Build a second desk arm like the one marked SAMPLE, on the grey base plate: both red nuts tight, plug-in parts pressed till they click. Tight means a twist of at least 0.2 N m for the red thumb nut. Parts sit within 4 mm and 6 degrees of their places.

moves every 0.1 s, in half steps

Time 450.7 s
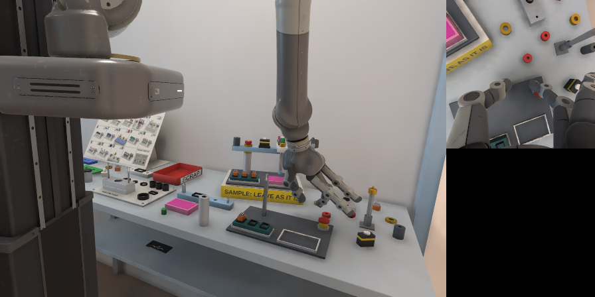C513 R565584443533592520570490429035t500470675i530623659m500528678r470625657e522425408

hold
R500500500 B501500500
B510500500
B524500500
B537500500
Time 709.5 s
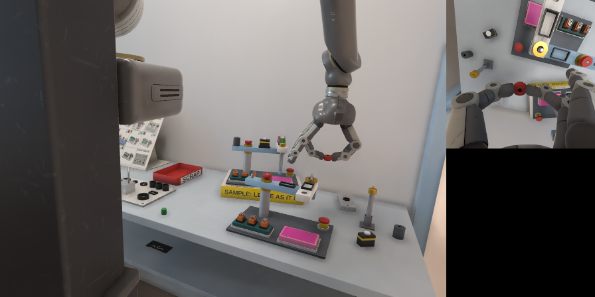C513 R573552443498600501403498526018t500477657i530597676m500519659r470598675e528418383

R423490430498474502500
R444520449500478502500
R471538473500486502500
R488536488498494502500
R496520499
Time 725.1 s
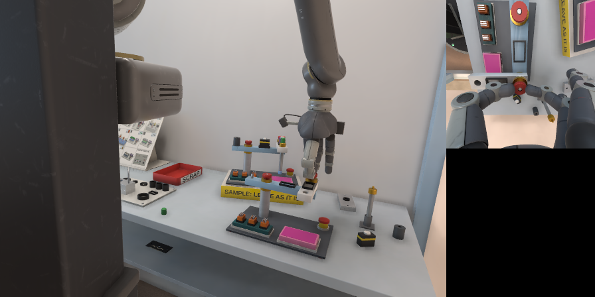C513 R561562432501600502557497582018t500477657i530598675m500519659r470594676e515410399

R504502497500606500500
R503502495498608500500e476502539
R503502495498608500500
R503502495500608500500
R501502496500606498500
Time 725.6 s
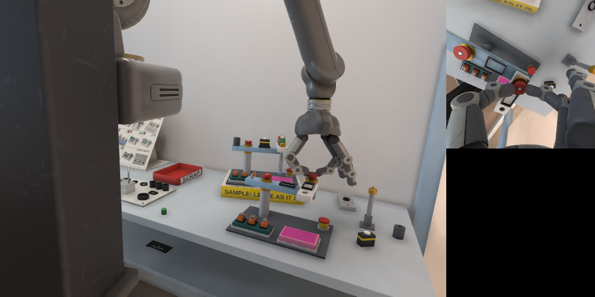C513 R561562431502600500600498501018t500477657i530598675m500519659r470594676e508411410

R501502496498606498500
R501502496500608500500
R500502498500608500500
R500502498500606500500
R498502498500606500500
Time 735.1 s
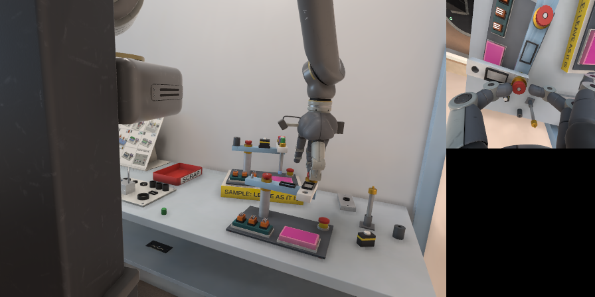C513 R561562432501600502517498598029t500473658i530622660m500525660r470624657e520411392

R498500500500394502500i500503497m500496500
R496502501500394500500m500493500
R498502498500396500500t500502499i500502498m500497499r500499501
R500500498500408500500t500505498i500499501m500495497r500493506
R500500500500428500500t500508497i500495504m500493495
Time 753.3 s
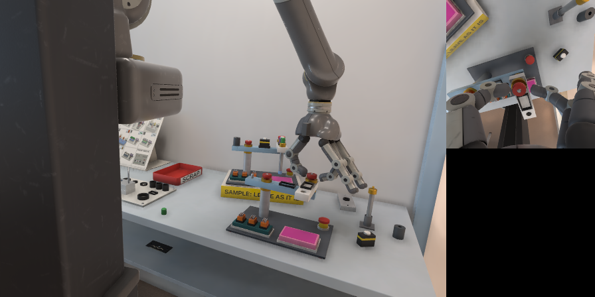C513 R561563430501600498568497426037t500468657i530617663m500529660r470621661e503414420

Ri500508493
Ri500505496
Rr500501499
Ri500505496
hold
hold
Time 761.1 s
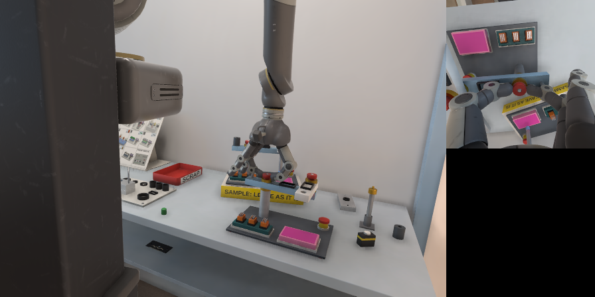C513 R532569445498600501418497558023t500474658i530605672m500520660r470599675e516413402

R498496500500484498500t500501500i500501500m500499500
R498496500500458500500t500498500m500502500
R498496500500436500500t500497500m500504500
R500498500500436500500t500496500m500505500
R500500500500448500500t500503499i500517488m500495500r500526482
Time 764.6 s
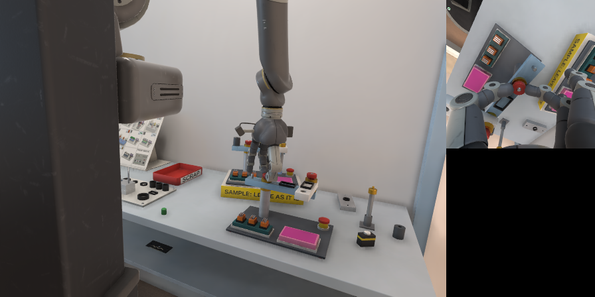C513 R532569446500600503492497600019t500475658i530595676m500517660r470594676e509410409

R498496500500552500500
R496496501500554500500
R498498500500554500500
R498498500500552500500
R496496501500546498500
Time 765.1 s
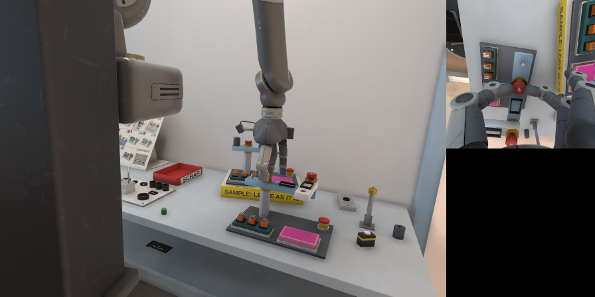C513 R532569445501600502537498593019t500475658i530595676m500517660r470594676e505410413

R496496501500536498500
R496496501500520500500
R496496501500508500500
hold
hold
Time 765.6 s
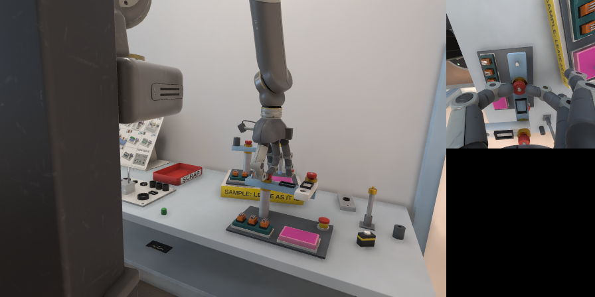C513 R533569445502600502557497582019t500475658i530595676m500518660r470594676e503410415

R498500500
hold
R498498500
hold
R500500500
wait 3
R498498500500498500500t500509496m500485493
R496496503500490500500t500503499m500495498
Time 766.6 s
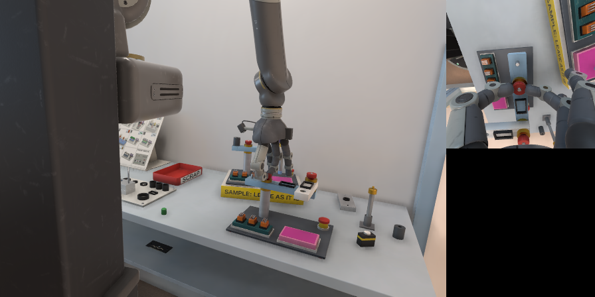C513 R533569445502600502556497583019t500475658i530595676m500518660r470594676e503410415

R496496503500466500500t500499500m500501500
R496498503500438500500t500498500m500502500
R496498501500416500500t500497499m500502499
R498500500498402500500t500496500i500502499m500504499r500502499
R500500500498396500500t500496500i500514492m500506499r500515492
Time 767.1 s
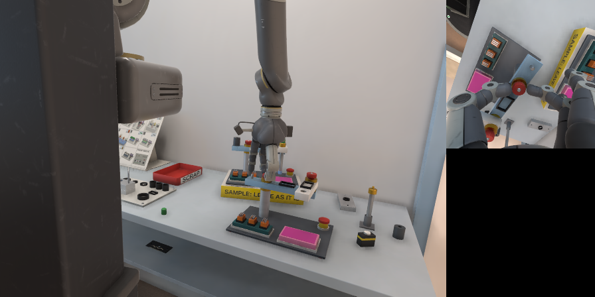C513 R532569446501600502496498600026t500472658i530595676m500521660r470594676e508410410

R500500500500396502500t500498500i500520489m500505500r500520489
R498500498500396502500t500502500i500518490r500520488
R498500498500396500500i500513491r500516488
R500500500500396500500i500511492r500511491
R500500498500400500500i500509493
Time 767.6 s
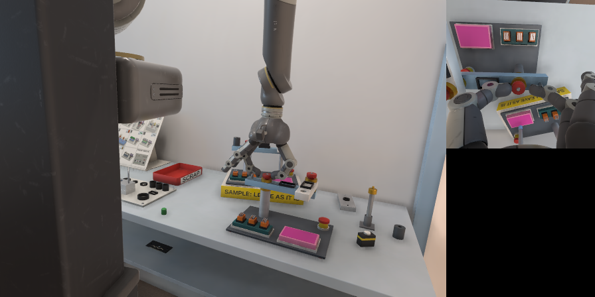C513 R531569445498600501408498539031t500472658i530621660m500526660r470621659e517413400

R500500498500412500500r500504497
R498500500500428500500i500502498m500496500
R498500502500462500500t500500499m500495500r500501499
Rt500500499m500495500
Rt500499500m500495500
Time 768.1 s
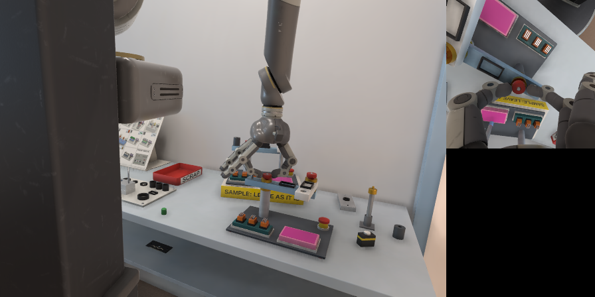C513 R531569445498600500400498497026t500472657i530621660m500521660r470624657e520414396

Rt500500501m500495500
R500500500500502500500m500495500
Rm500495500
Rt500504499i500503497m500496498r500499501
Rt500509496i500499500m500489494r500496503
R502500500500504500500t500514494i500496503m500482489r500494505
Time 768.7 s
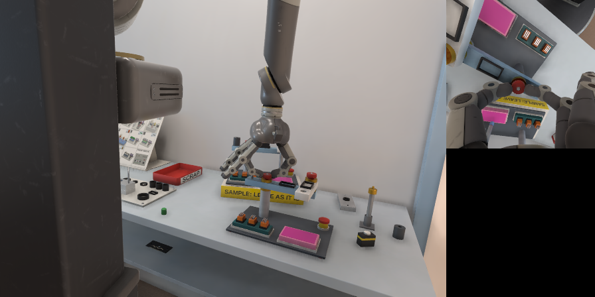C513 R531569445498600500400498498020t500473658i530618663m500517660r470622659e520414397

R502502500500516500500t500513493i500494505m500481488r500492506
R504502497500532500500t500514494i500495504m500479488r500492506
R504500497500544500500i500496503r500492506
R502500498500550500500i500496502r500492505
R502502498500554500500i500497502r500492505
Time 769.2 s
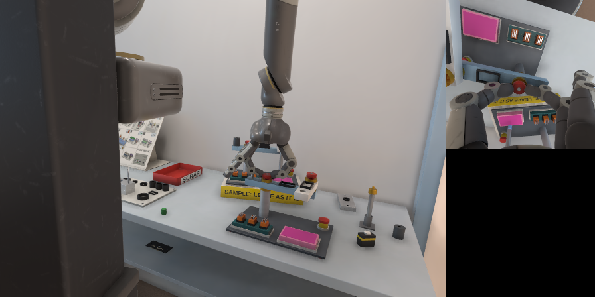C513 R532569445498600501406498534018t500475657i530609670m500517660r470610667e518413399

R502502498500554500500i500498501r500492505
R502502498500554500500i500495503r500494504
R502502498500554500500i500495503r500494504
R502502498500554500500i500495503r500493504
R502502498500554500500i500496502r500493504
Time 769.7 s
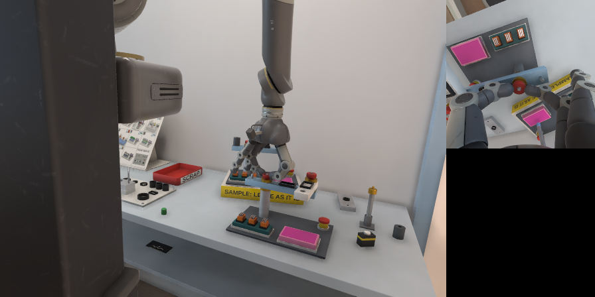C513 R532569446499600502436498577018t500475657i530604673m500517660r470600673e514412403

R502502498500554500500r500493504
R502502498500552500500
R500500498500540500500i500497501
R500500498500526500500
R499502496500518500500i500497501
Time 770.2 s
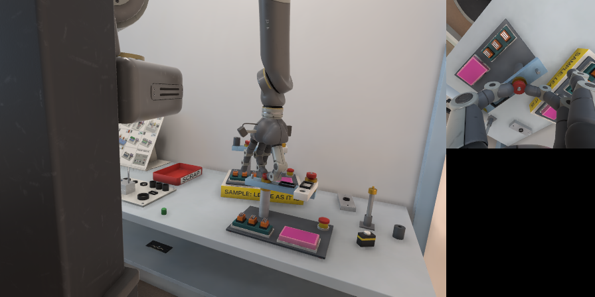C513 R532569446500600502468498595019t500475657i530599675m500517660r470595677e511411406

R499502496500518500500i500496502
R500502498500520500500
R500502498500520500500
R500502498500534500500
R500502498500546500500
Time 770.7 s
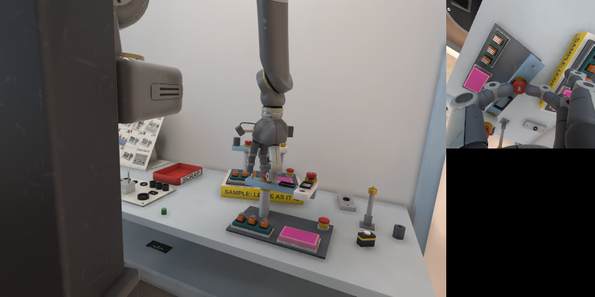C513 R532569446500600503493497600019t500475657i530595676m500517660r470595677e509410408

R500502498500536500500
R500502498500520500500
R500502498500514502500
R500500500500500500500
hold
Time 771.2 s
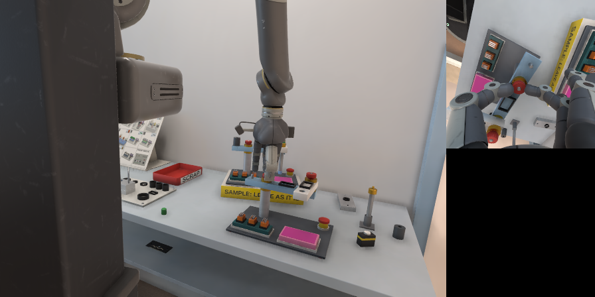C513 R533569446501600503505497600019t500475657i530595676m500517660r470595677e508410410

hold
hold
hold
R500500500500504500500
R498502500500516500500
R498502500500530500500
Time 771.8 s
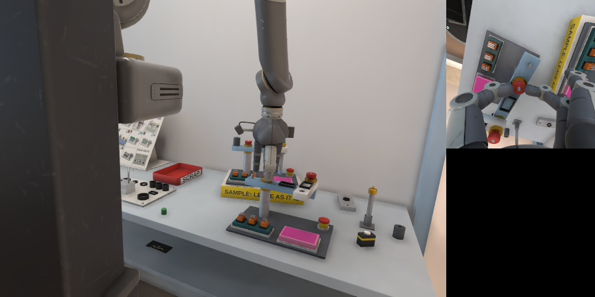C513 R533569446501600503513497599019t500475657i530595676m500517660r470595677e507410410

R498502500500540502500
R498502500500542500500
R498502500500542500500
R498502500500544500500
R498502500500542500500
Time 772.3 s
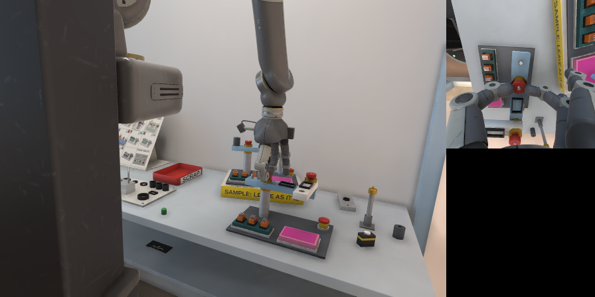C513 R533569445501600502549497587019t500475658i530595676m500517660r470595677e504410413

R496502501500536500500
R494502503500524500500
hold
hold
R500500500500500500500
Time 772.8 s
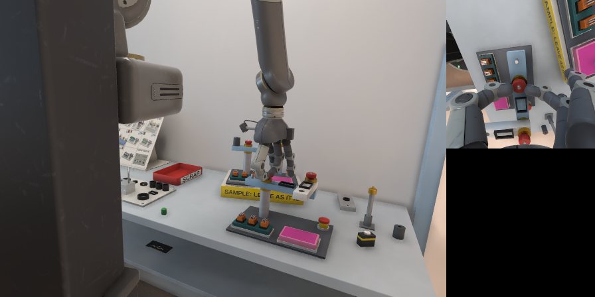C513 R533569445502600503560497580019t500475658i530595677m500517660r470595677e503410414

hold
hold
hold
R500500500500500500500
hold
hold
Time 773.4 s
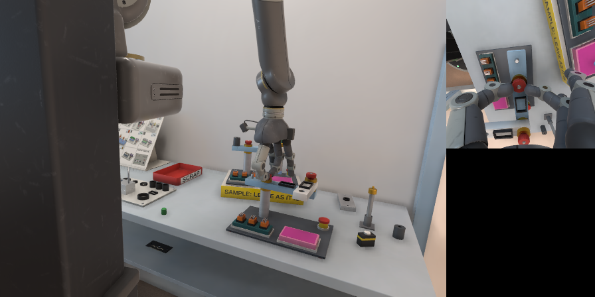C513 R534569445502600503559496580018t500475658i530595677m500517660r470595677e504409414

hold
Rt500512495
Rt500506498m500489495
Rt500499500m500499500
Rt500498500m500502500
Rt500497500m500503500
Rt500496500m500504500
Rt500492501i500510495m500511500r500510495
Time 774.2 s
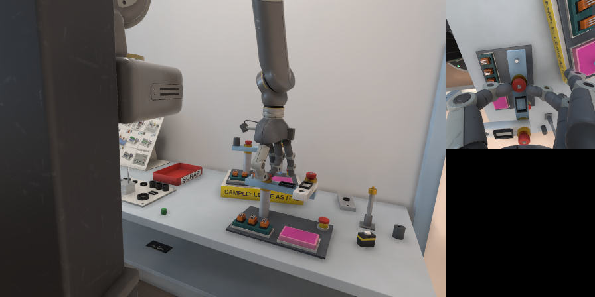C513 R534569445502600503560496580026t500471658i530595676m500521660r470595677e504409414

Rt500493500i500517491m500509500r500517491
Rt500498500i500521487r500522486
Rt500501500i500518487r500519487
Ri500513490
Rt500502500i500508493r500508493
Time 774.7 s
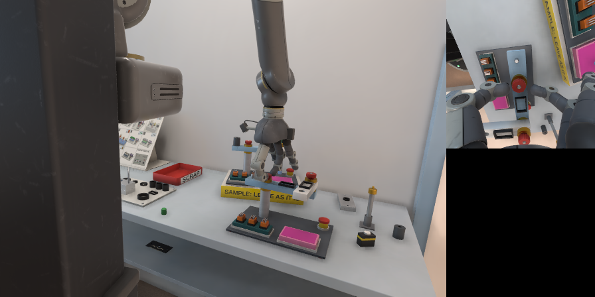C513 R534569445502600503560496580037t500468658i530621660m500529660r470622660e504409414

Ri500505496
Rr500503497
Rr500505496
hold
hold
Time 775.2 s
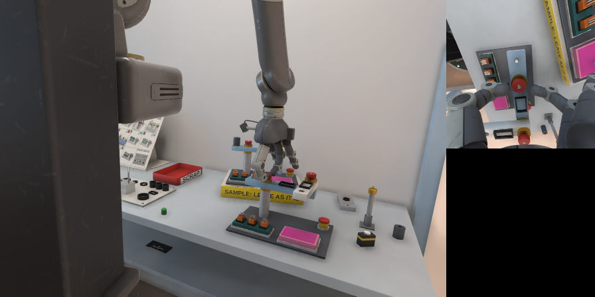C513 R534569445502600503560497580036t500469658i530625657m500529660r470624657e504409414

R494490503498502500500r500501499
R493478505498504500500
R496462503500506500500
R507452495500514500500m500499500
R531456482498534500500t500501500
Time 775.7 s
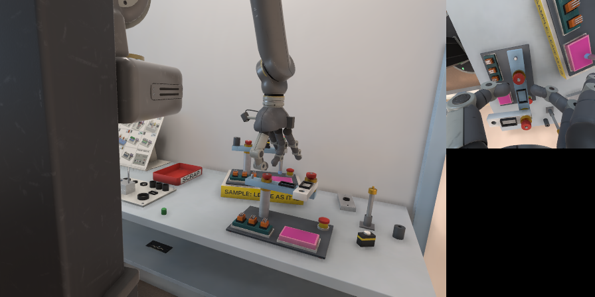C513 R534560444502600502568497574036t500469658i530625657m500528660r470625657e499404412

R554468470498552500500
R567478464500560500500
R570484459500560500500
R570492459500560500500
R564500462498558500500
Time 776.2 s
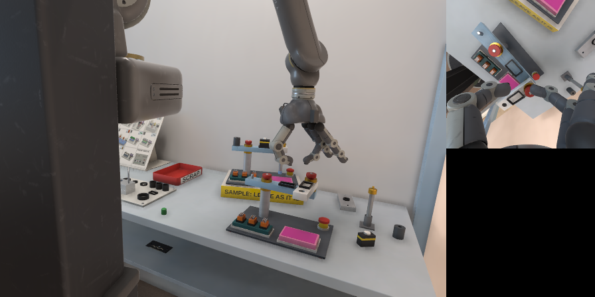C513 R553555434502600500597498524035t500470658i530625657m500528660r470625657e501404409

R550510471498548500500
R531518482500536498500
R515518491500520498500
R504514497
R500508498
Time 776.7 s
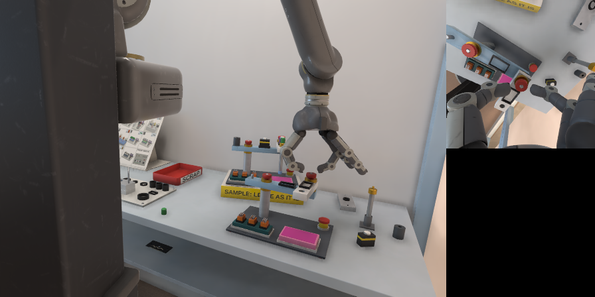C513 R559559430502600499600498501035t500470658i530625657m500528660r470625657e505408411

hold
hold
hold
hold
R506508497m500498499
R509516494502498500500t500503499i500497502m500495498r500496503
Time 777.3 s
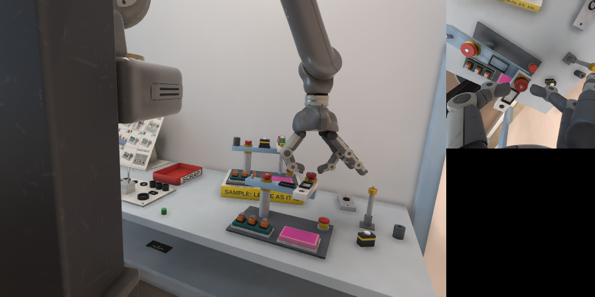C513 R559560430503600499600497502034t500470658i530625657m500528660r470625657e506409411

R506518497t500501499i500499500m500498499r500499500
R502514500t500503499i500498501m500496499r500498502
Rt500504500i500503498m500496501r500503498
Rt500504501
R500500500t500504501m500496501
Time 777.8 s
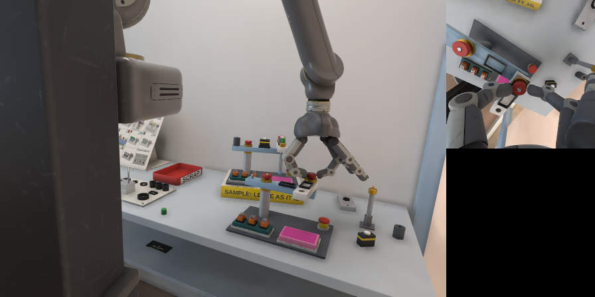C513 R560563430503600500600497503025t500474658i530625657m500522660r470625657e508411411

Rt500499500m500495500
Rt500498500m500495500
Rt500502499i500499501m500496498
Rt500508496i500496504m500490494r500496503
Rt500513494i500492507m500483490r500492506
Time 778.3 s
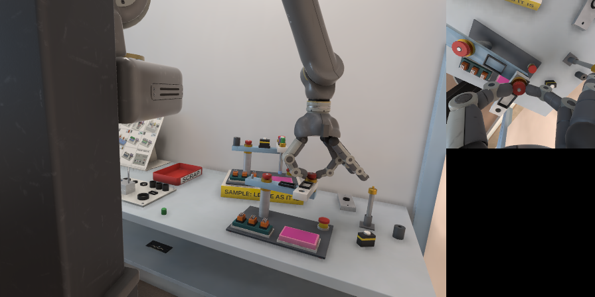C513 R560563430503600500600497503020t500474657i530624658m500518660r470624658e508411411

Rt500513494i500491507m500482490r500490508
Rt500513495i500492507m500481490r500493505
Ri500492506r500496503
R500498500500502500500i500492505r500499501
R502500502500514500500t500513494i500492505r500501499
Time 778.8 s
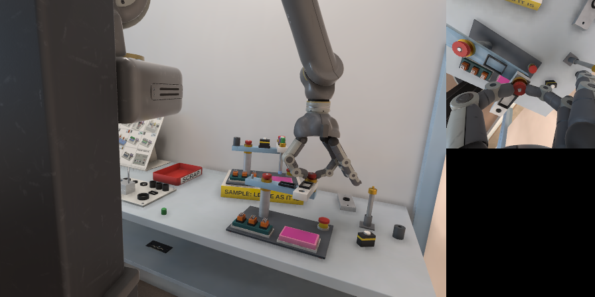C513 R560563430503600500600497502018t500476657i530611668m500518659r470608671e508411411

R503500504500528500500i500493504m500480489
R503498506500534500500i500492505
R505500505500538500500i500492504r500496502
R505500505500542500500r500494503
R505500505500542498500
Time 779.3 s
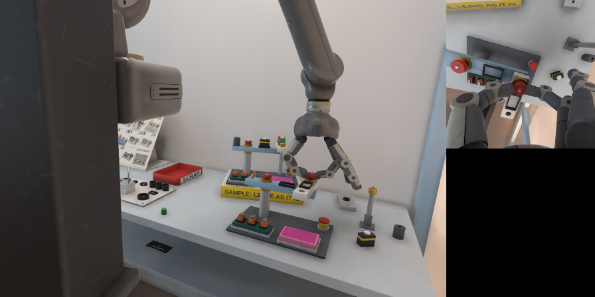C513 R560563430502600499595498470019t500476657i530599674m500518659r470605671e506412415

R505500505500542498500i500496502r500494503
R505498505500540500500i500496502r500494503
R505500505500526500500
Rr500495502
R505500503500504500500
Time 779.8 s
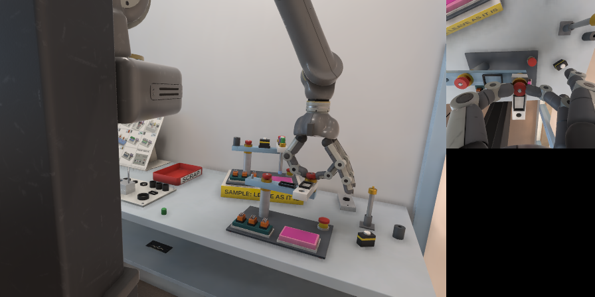C513 R560563430502600499585497447019t500476657i530595676m500518660r470596676e503413418

hold
hold
R507498507500498500500
R510498508500494500500
R510498508500490500500
R510498510500488500500
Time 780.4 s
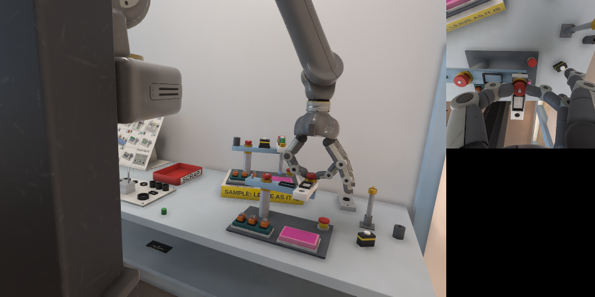C513 R560563430502600499587498451019t500476658i530595676m500518659r470595676e504413417

R510498510500492500500
R510498510500496500500
R510498510500498498500
hold
hold
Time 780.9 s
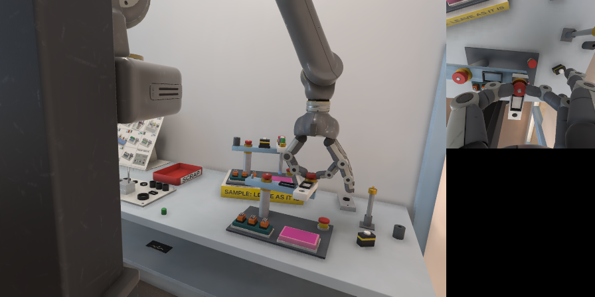C513 R560563430503600499590497457018t500476658i530595676m500518659r470595676e504413417

R510498508500500500500
R512498508498498500500t500510495m500485492
R509498506498496500500t500503499m500494498
R509496505500496500500t500499500m500501500
R507488505t500498500m500502500
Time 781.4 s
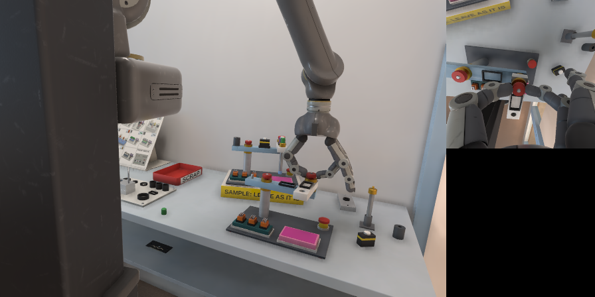C513 R561562430502600499591497460022t500473658i530595676m500518660r470595676e504413417

R505474505500498500500t500498500m500504500
R500458502500494500500t500497499m500505500
R490452504500484500500t500496499i500514492m500508500r500514492
R476466512498460500500t500498500i500519489r500517491
R459488523498438502500i500520488r500517490
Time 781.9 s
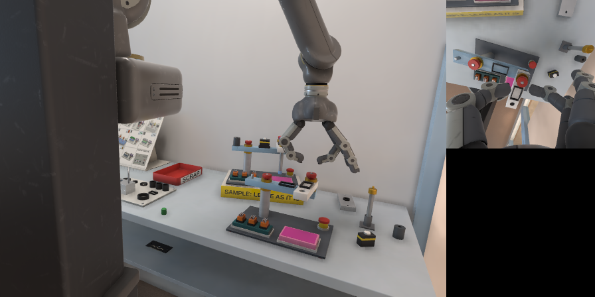C513 R557553433503600499598497482033t500470658i530609669m500526660r470608669e499406413

R449504531500430502500i500517488r500514490
R445514532500430500500i500512491r500513490
R441520533500430500500
R439522535500430502500i500504497
R443526532500430502500r500503498
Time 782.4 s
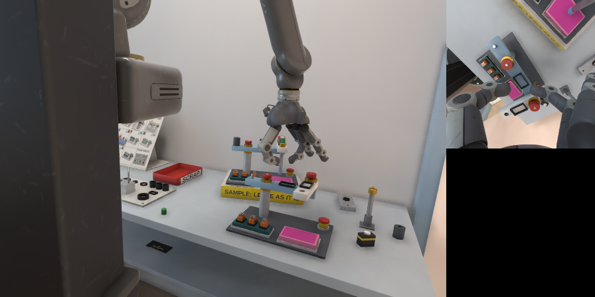C513 R541558442502600501587498550034t500470658i530624658m500527660r470623658e498404412

R448528529500432500500
R463528521500444500500i500501499r500501499
R476526514500460500500i500502498
R489522506500478502500
R496514503r500503497
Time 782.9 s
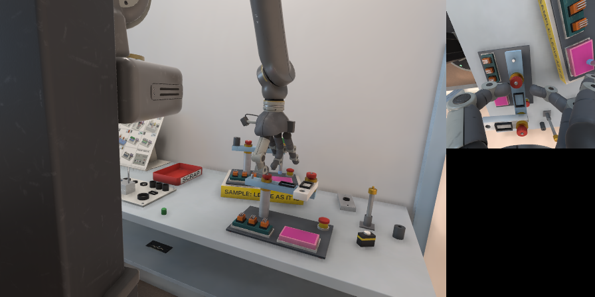C513 R534564446502600501560498580034t500470658i530623659m500527660r470621660e500407414

R500508500
R500504500500500500500
hold
Rr500504496
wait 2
R495500495502500500500t500502499i500502498m500498499r500502498
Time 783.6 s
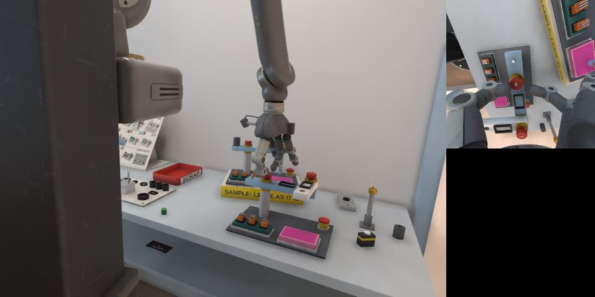C513 R534565446501600501560498580034t500470658i530623659m500527660r470622659e501408414

R490504492t500503499i500498501m500495499r500499501
R493510493t500501500i500502498m500499500r500503497
R497516496i500505496m500501501r500505496
R500514500i500505496
R500510500t500503500i500504496m500496500r500503497
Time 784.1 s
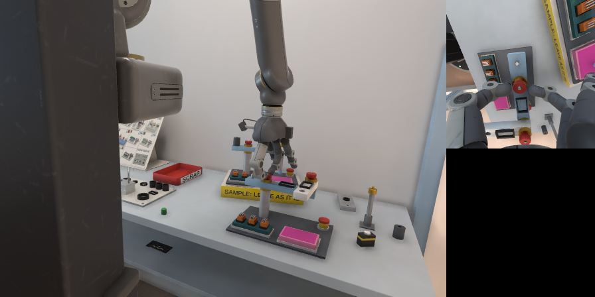C513 R532568445501600502560497580031t500471658i530623659m500526660r470623659e502409415

R500506500t500505500m500495500
Rt500505500m500495500
Rt500499500m500495500
Rm500495500
Rt500502498i500499501m500497498r500499501
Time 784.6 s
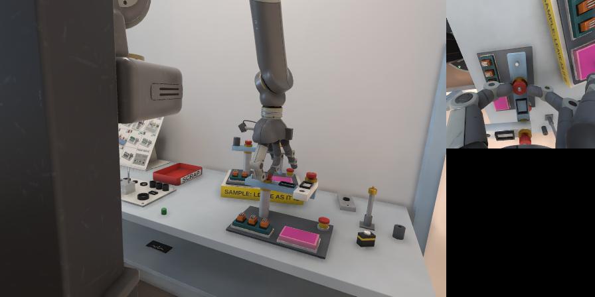C513 R533569445501600502560497580024t500473658i530625657m500521660r470625657e503410415

Rt500508496i500494505m500490494r500494505
Rt500512495i500493506m500485491r500493506
Rt500508497i500492506m500490495r500492506
Rt500505498i500492506m500492497r500492506
R500498500500496498500t500506497i500492506m500490495r500492506
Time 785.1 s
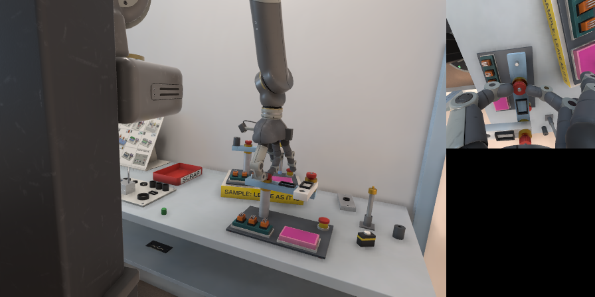C513 R533569445501600502560497580021t500475657i530616664m500519659r470616664e503410415

R500500500500484498500t500508497i500492505m500488494r500492505
R500500500500470500500t500509496i500492505m500486493r500492505
R500500500500460500500t500508496i500492505m500487493r500492505
R498500500500456500500t500507497i500492505m500489495r500492505
R498500500500454500500t500508497i500492505m500488494r500492505
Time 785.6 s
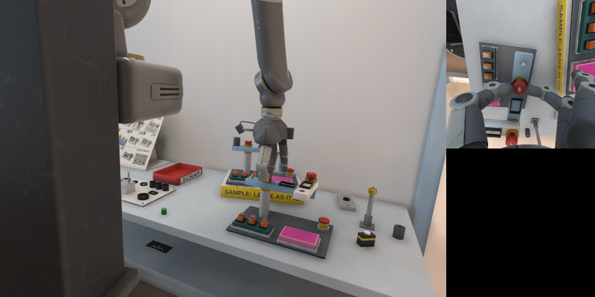C513 R533569445502600503535497594020t500475657i530604672m500519659r470604672e505410413

R496500501500454502500t500506498i500491504m500490495r500492504
R498498500500458500500t500507497m500488494
R500500500500464500500i500496502
R500500500500480500500t500510496m500485493r500497501
R500500500500494500500t500511496m500483492
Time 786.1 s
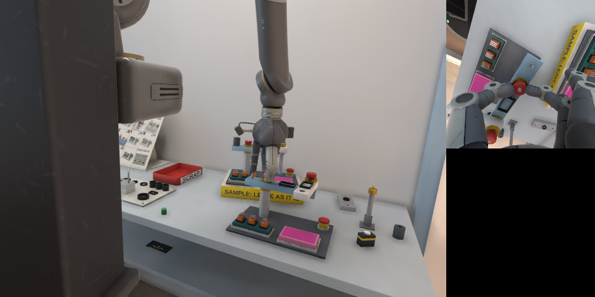C513 R532569445500600503501497600019t500476657i530595676m500518659r470596676e508410410

R500500500500498500500t500512495i500499500m500481491
Rt500512495m500480490
Rt500509496m500485493
R500498502500500500500t500503499i500501500m500495498
R500496502t500499500m500501500
R500488502500500500500t500498500m500502500
R500476502t500497499m500503499
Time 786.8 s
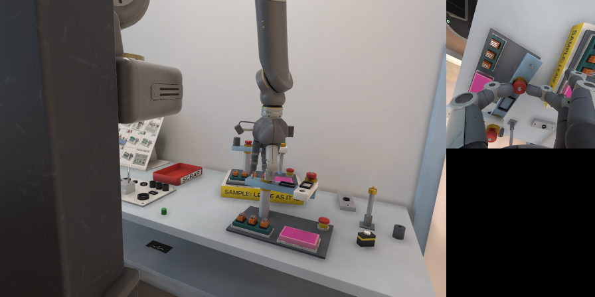C513 R532568446500600503502497600022t500474658i530595676m500520660r470594676e507409409

R504460499500502500500t500496499m500504499
R515448491500506500500t500496500i500514492m500507500r500514493
R546452474500516500500i500519489r500520489
R580464457500526502500i500519488m500504501r500522486
R597478450500528502500i500515489r500516489
